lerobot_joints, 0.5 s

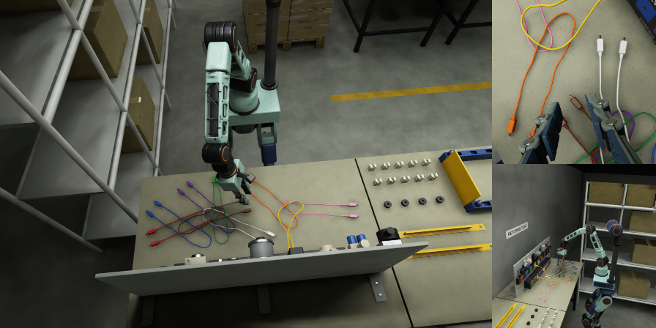R joints 24 24 13 103 15 53 -96, 516 -31 168, 8 29 -95, 96 -27 0, 34. Torso joints 376. Base. Camera 993 -42 1164, -53 2 -85, 9 100 -3
{"j1.pos": 23.7, "j2.pos": 24.2, "j3.pos": 12.7, "j4.pos": 103.1, "j5.pos": 15.3, "j6.pos": 53.2, "j7.pos": -95.7, "grip.pos": 25, "t1.pos": 376.3, "forward.pos": 0.0, "left.pos": 0.0, "turn_left.pos": 0.0}

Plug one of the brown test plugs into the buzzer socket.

{"j1.pos": 40.5, "j2.pos": 41.1, "j3.pos": 19.1, "j4.pos": 95.5, "j5.pos": 19.5, "j6.pos": 67.5, "j7.pos": -134.1, "grip.pos": 25, "t1.pos": 376.4, "forward.pos": 0.1, "left.pos": 0.0, "turn_left.pos": 0.0}
